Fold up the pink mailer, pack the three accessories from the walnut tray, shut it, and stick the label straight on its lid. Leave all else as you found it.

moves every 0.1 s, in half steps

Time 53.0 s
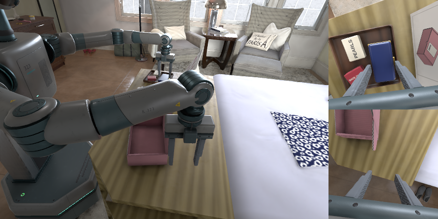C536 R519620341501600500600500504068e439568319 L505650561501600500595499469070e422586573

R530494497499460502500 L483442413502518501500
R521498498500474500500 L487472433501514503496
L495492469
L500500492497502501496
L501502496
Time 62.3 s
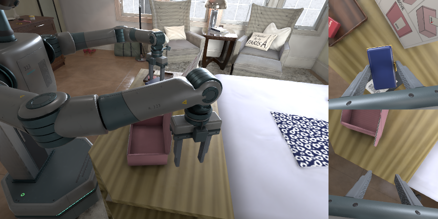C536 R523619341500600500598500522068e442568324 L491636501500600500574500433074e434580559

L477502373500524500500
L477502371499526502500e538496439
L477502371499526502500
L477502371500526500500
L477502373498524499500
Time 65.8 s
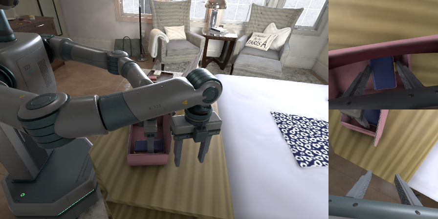C536 R523619341500600500598500522068e442567324 L490655386500600500506500400074e447588457

L503528499
L503514497
hold
L503504497
hold
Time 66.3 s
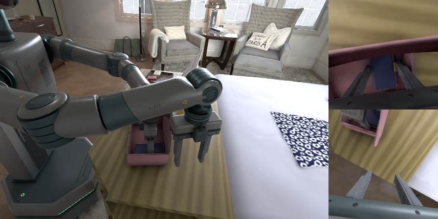C536 R523619341500600500598500522068e442567324 L490658386500600500507500400074e447590458

hold
L503504499500500500510
L503502499500500500506
hold
hold
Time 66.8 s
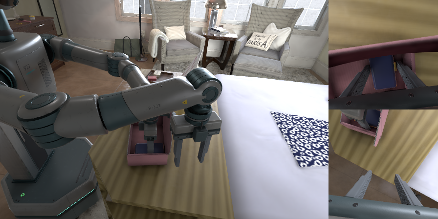C536 R523619341500600500598500522068e442567324 L490658386501600499507499400080e448590458

L503492499
L503468499
L503438497
L503414497
L497420522e516446543
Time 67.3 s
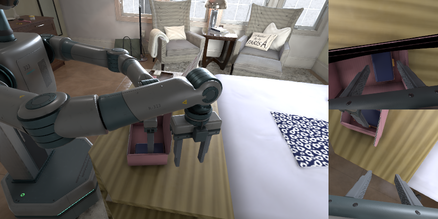C536 R523619341500600500598500522068e442567324 L490646386501600499507499400080e448585458

L490450566e532464594
L486480607e539486642
Re498500499 L483496627e533500657
L481496628e523498654
L478498629501498503500
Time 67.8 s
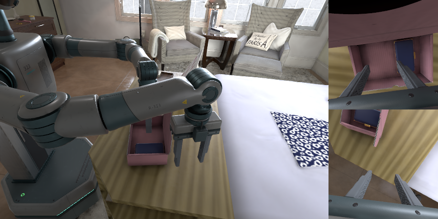C536 R523619341500600500598500522068e442567324 L486641411502600499507499400080e454580485

L479496628
L480494630
L480498630
L482500631
L487500630501500503497e473500632
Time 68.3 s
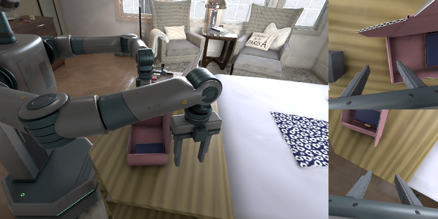C536 R523619341500600500598500522068e442568324 L481639441501600499508499400079e453581515

L491500629e465494632
L495500630
L495504630
L499504630501500503495
L500504628
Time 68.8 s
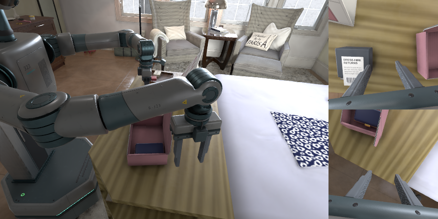C536 R523619341500600500598500522068e442567324 L480638471501600499508499400072e444581542

L500504628
L499504630e434500605
L499502630502500501495e429496601
L499502630
L500504628
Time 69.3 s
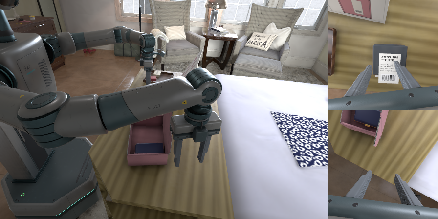C536 R523619341500600500598500522068e442568324 L480638501501600500508500400067e431581564

L500504628
L500508628500498500495
L499514630
L500518628502500501500e425504565
L500522628e428502557
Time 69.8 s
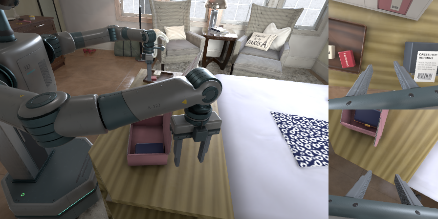C536 R523619341500600500598500522068e442568324 L479641531500600499509499400062e415583579

L501526626502500501495e432504550
L501532626
L500542621
L500556613
L498554587
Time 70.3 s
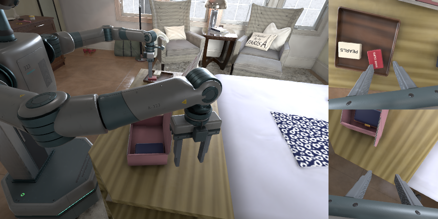C536 R523619341500600500598500522068e442568324 L479650559500600499509499400057e403586588

L500536548
hold
hold
hold
hold
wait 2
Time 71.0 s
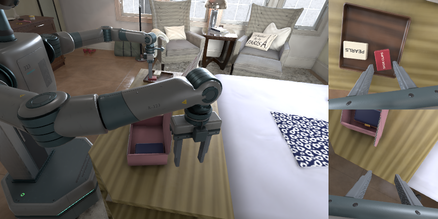C536 R523619341500600500598500522068e442568324 L479652563500600500509500400057e400587589

L501500498
hold
hold
hold
L505510497
L508520496
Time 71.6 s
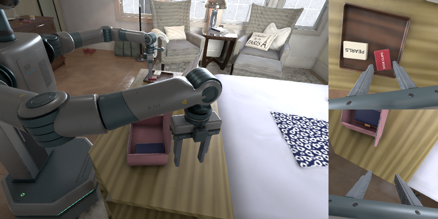C536 R523619341500600500598500522068e442568324 L479653562500600500509500400057e400587589

L508528496
L505528497
L503522499
L501516498
hold
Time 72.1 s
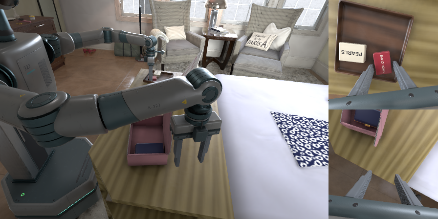C536 R523619341500600500598500522068e442568324 L480658562500600500509500400057e401589589

hold
hold
L503502499499500502496
hold
hold
hold
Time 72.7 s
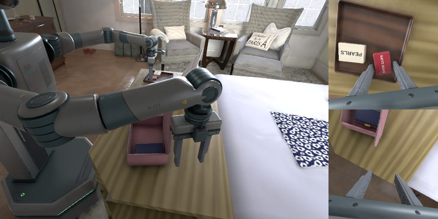C536 R523619341500600500598500522068e442568324 L480658562499600500509500400054e401589589

hold
L501502498500500500496
hold
L501502498500500500496
hold
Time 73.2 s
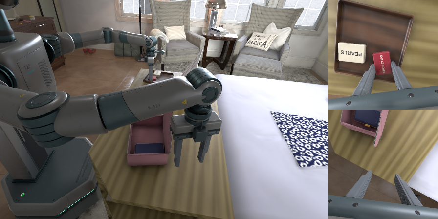C536 R523619341500600500598500522068e442568324 L480658562500600499509499400046e401589589

L501502498502500501496
hold
hold
L502480492500500500500
L503442478e499474502
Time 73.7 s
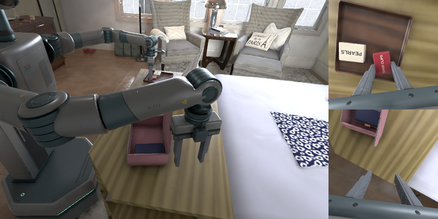C536 R523619341500600500598500522068e442568324 L480656562500600500509500400045e401589589

L502420448
L502430413
L502452387
L503466375
L502468373e545488470
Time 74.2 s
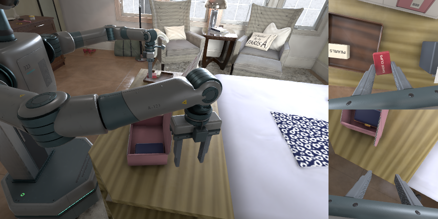C536 R523619341500600500598500522068e442567324 L480642540500600501509501400045e409584584

L502468373e547486464
L503472371e550486459
L503480371e555492452
L503488369e553490450
L503494369
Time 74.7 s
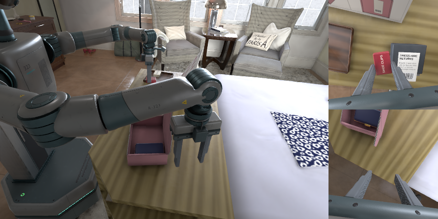C536 R523619341500600500598500522068e442568324 L480636511500600500509500400045e423581572

L501498368
L501500368
L501502368
L503504369
L503504369
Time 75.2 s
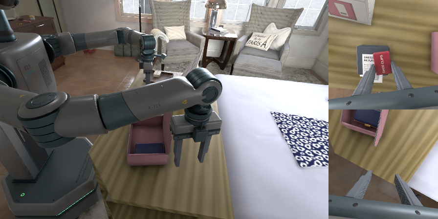C536 R523619341500600500598500522068e442567324 L480636484499600500509501400045e438580553

L504504367e548494414
L504506367
L501508368
L505512370
L513512370
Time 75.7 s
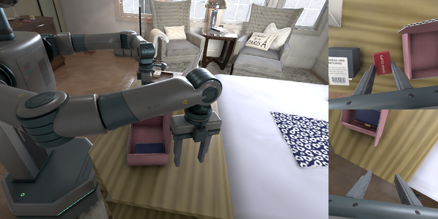C536 R523619341500600500598500522068e441567323 L481637451499600501509501400045e449580529

L525514372498502499500
L537514373e522498388
L545516376e515496385
L551514378499502497500
L543514402
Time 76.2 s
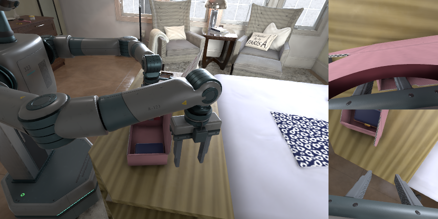C536 R523619341500600500598500522068e442568324 L489640423499600500507500400045e455581500

L526506443499502497500
hold
L505502497
hold
hold
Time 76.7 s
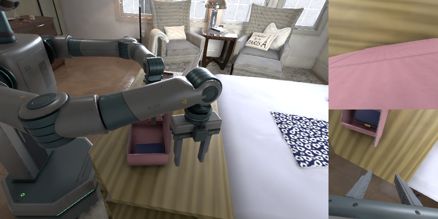C536 R523619341500600500598500522068e442568324 L491640418500600499507499400045e455581492

hold
hold
R499502496
hold
hold
hold
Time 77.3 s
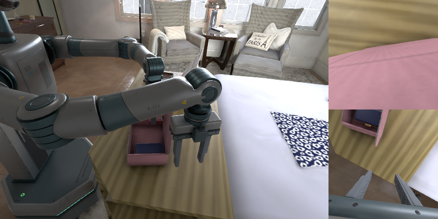C536 R522619341500600500598500522068e441568323 L491640418500600499507500400045e455581492

hold
Re497490495 L504546501503500499500e502516515
L505586504e501538517
Re499490497 L503598503
L504578501
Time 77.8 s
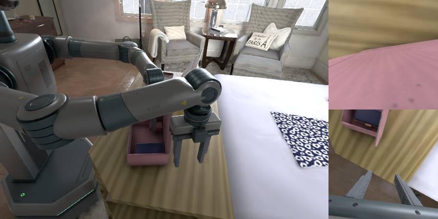C536 R522619341500600500598500522068e441568323 L492653419500600501507501400045e455586493

L503546499
L501532498
hold
L503508499
hold
hold
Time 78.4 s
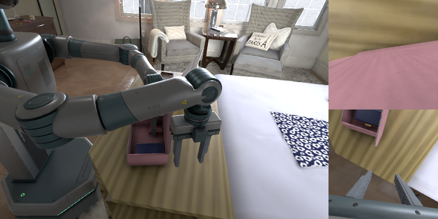C536 R522619341500600500598500522068e441567323 L492658419500600500507500400045e454589493

L503502499500500500510
L503504499500500500507
hold
L501504498
L501490498
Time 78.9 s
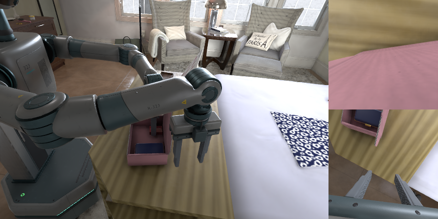C536 R522619341500600500598500522068e441567323 L491658419501600500507500400052e454589493

L501466498
L503438499
L503414499
L495418517500492500500
L478446552500478500500
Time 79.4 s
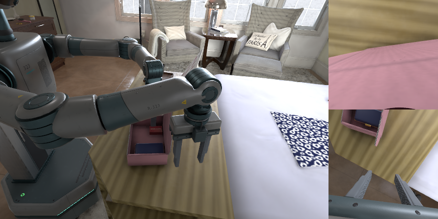C536 R522619341500600500598500522068e441567323 L491642421501600500510500400052e455582494

L466474584500464500500
L463490599501458503500
L465492600501456503500
L469494599501458503500e478492617
L478496604499462502500
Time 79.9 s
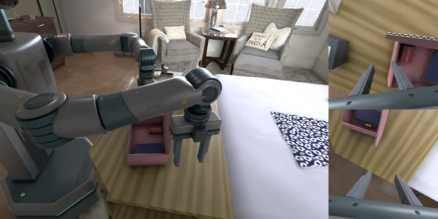C536 R522619341500600500598500522068e441567323 L483639443501600500541500409052e453580517

L490498614499468502500
L500500621501472503500
L506502623501474503500
L509504624501474503503
L511504625501474503500e448502607
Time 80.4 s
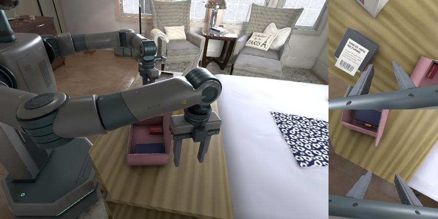C536 R522619341500600500598500522068e441567323 L482638468500600500558500419055e445580541

L511502625501474503500e446496598
L512502623502476501500e444494593
L512504623500476500500
L512502623500474500500
L512502623502474501503
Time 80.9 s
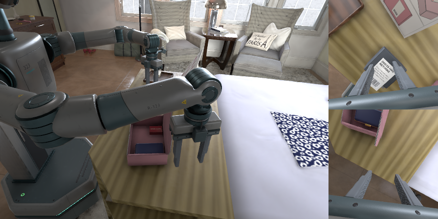C536 R522619341500600500598500522068e441567323 L485638500500600500575500434055e433580561

L512504623502474501500
L512506623502474501500
L511508625500474500500e435502566
L512512623500474500500e440502559
L512514623502474501500e444504552
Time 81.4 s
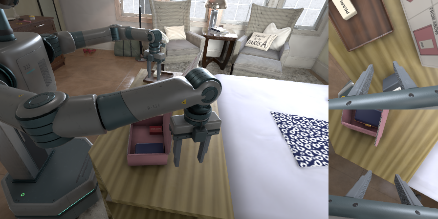C536 R522618341500600500598500522068e441567323 L487640529499600499587500451058e421581574

L512518623502474501500e449506543
L512520623502474501500e450504541
L512520623503474499503
L512518621503476499500
L510520623500474500500
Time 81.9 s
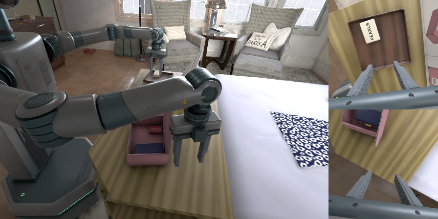C536 R522619341500600500598500522068e441567323 L490644557499600500595501469061e412582582

L512522621500474500500
L511532619502476501500
L508548609503484499500
L505550583503490499500
L505534545
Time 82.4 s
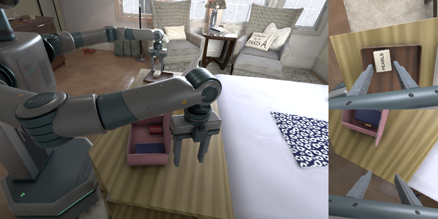C536 R522619341500600500598500522068e441567323 L491652582499600499599501484061e408586584

hold
L502502501
hold
hold
L503520499500502500500
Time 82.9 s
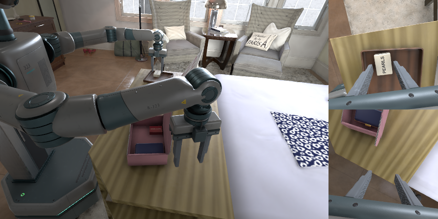C536 R522619341500600500598500522068e441567323 L491653583500600500599500484061e408586585

L502534501500504500500e492510504
L502536501e492506504
L500522500e494502505
L503510499e495506503
Le495506503
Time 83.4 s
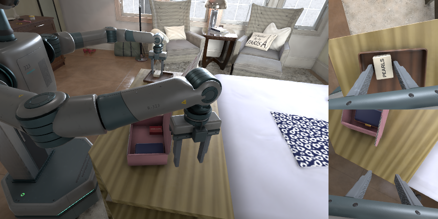C536 R522619341500600500598500522068e441567323 L492658583500600500598500482061e408587585

hold
hold
L501502498
L501502498500500500496
hold
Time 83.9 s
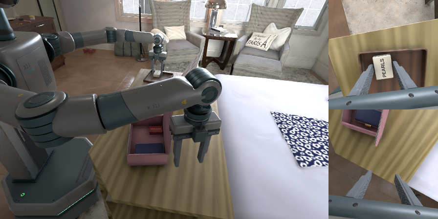C536 R522619341500600500598500522068e441567323 L491658583500600500598500482057e408588584

L501502498500500500496
hold
L501502498500500500496
hold
L503502499500500500496
hold
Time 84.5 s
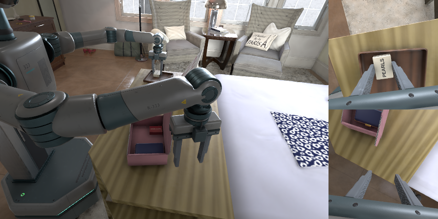C536 R522619341500600500598500522068e441567323 L491658583500600500598500482050e408588585

L500480492502502501500
L499442477502504501500
L497424449500510500500
L495438415500516500500
L493462389499522502500e505486497
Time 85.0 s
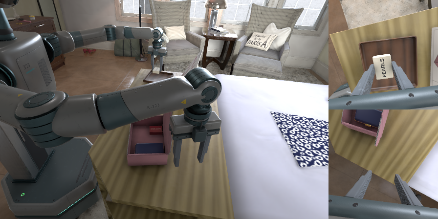C536 R522618341500600500598500522068e441567323 L491646572501600501597500475050e408584585

L493476376499524502500e510488495
L491480374499524502500
L489482373499524502500
L492480372497524501500
L491480374497524501500
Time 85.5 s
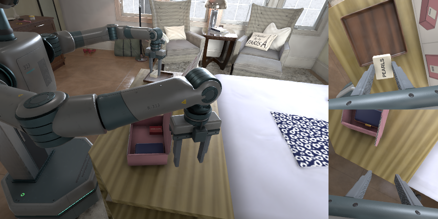C536 R522619341500600500598500522068e441567323 L488641544500600500590500457050e413582581

Re498494499 L491480374499526502500e532490472
L491480374500526500500e537486468
L491482374500524500500e541488463
L492488372497524501500e542494459
L492494372497524501500e543496455
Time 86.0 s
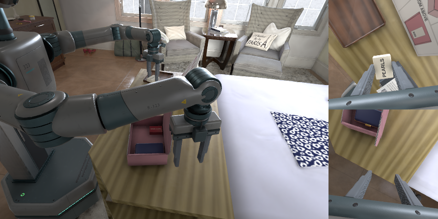C536 R522618341500600500598500522068e441567323 L486637518500600501581500442050e424579571

L492498372500524500500
L492500372500524500500
L492502372500526500500
L491504374497526501500
L492502372498526499500
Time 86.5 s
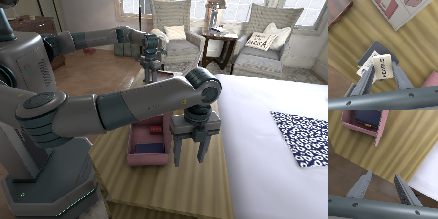C536 R522619341500600500598500522068e441567323 L484636486500600501566500425050e437579555

L492502372500524500500e544492426
L492502372500524500500
L492506372500524500500
L491510374498524499500
L494512372498526499500
